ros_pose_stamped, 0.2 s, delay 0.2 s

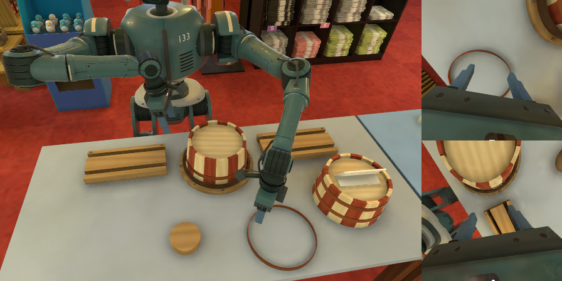R 294 -16 195, 3 18 -98, 97 -24 -2, 70. L 585 233 76, -2 -2 -100, -82 57 0, 74. Base. Camera 1036 -8 830, -70 12 -70, 16 99 1
right_pose: {position: {x: 0.2943, y: -0.0161, z: 0.1951}, orientation: {x: -0.786, y: -0.612, z: -0.065, w: 0.062}}
right_gripper: {position: 0.0699}
left_pose: {position: {x: 0.5854, y: 0.2334, z: 0.0759}, orientation: {x: 0.466, y: -0.885, z: 0.005, w: 0.012}}
left_gripper: {position: 0.0740}
base: {forward: 0.0000, left: 0.0000, turn_left: 0.000}

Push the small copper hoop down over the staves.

right_pose: {position: {x: 0.2941, y: -0.0159, z: 0.1951}, orientation: {x: -0.786, y: -0.612, z: -0.065, w: 0.062}}
left_pose: {position: {x: 0.6028, y: 0.2296, z: 0.0462}, orientation: {x: 0.447, y: -0.895, z: 0.003, w: 0.003}}
base: {forward: -0.0001, left: 0.0001, turn_left: 0.000}
